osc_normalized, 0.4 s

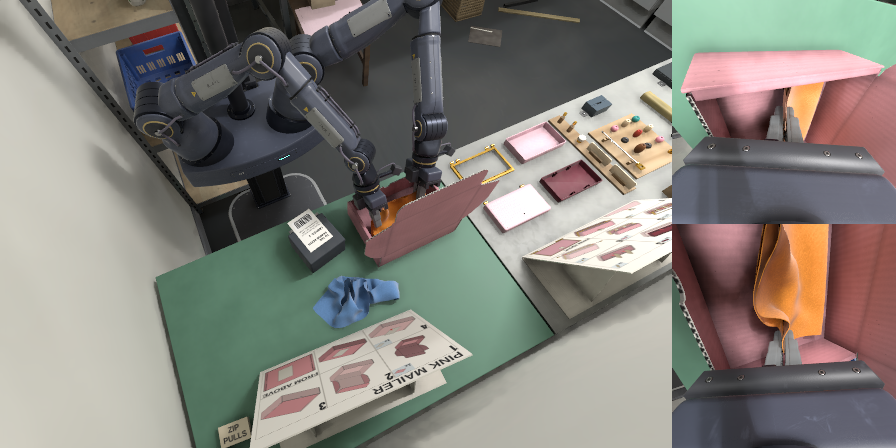R 481 226 862, 44 5 -90, 90 1 44, 3. L 479 363 872, 42 -24 -87, 90 1 43, 3. Base. Camera 855 -50 1754, -42 17 -89, 42 91 -3

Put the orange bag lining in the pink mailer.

[-0.010, 0.000, -0.005, 0.000, 0.000, 0.000, 0.94, -0.008, 0.001, -0.005, 0.005, 0.004, 0.000, 0.96, 0.000, 0.000, 0.000]
